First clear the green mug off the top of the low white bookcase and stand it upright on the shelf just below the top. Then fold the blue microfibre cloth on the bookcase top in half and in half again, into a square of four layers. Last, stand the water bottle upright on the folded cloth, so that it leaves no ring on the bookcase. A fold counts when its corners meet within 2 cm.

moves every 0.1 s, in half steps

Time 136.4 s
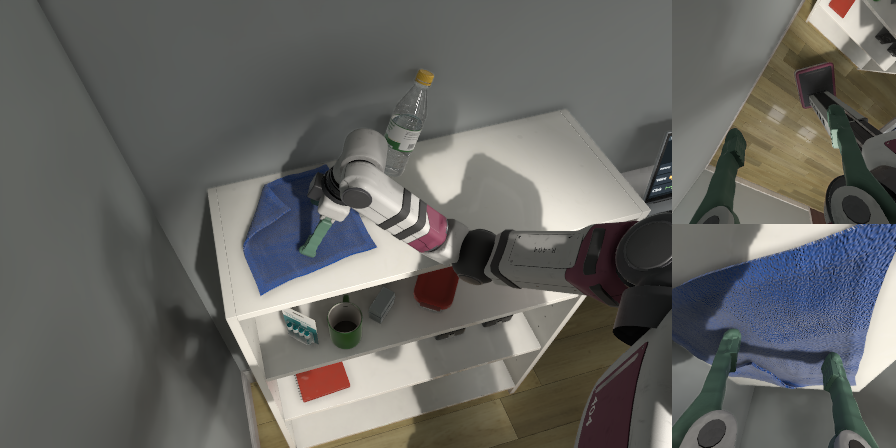C553 R483682389456590506485500401100e552667361 L496621233500600500542500591100e529566183

hold
R500502500500500498500
hold
hold
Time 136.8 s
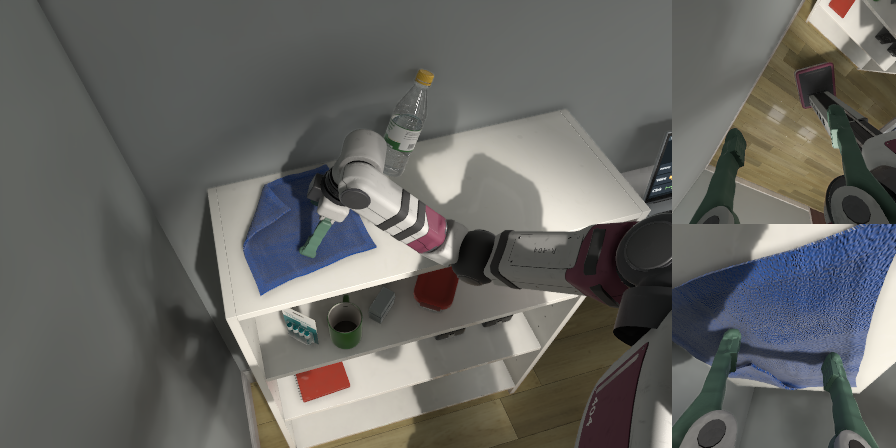C553 R483683389457590506485500401100e551667361 L496621233500600500542500591100e529566183

R507500495500502500500
R514500491500506500500
R522502484500512502500
R527500479501516504500
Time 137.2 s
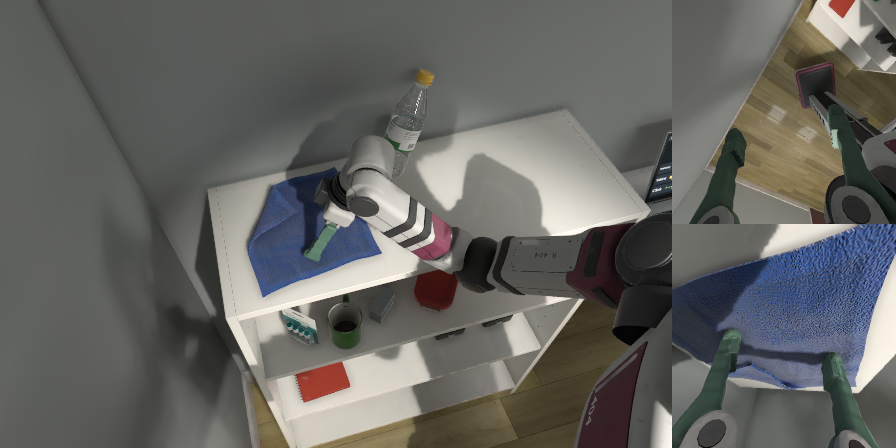C553 R486683386457590509479500402100e553669359 L496621233500600500542500591100e529566183

R529500477501516504500
R525500479501514506500
R515496487501508506500
R505490495503504505500
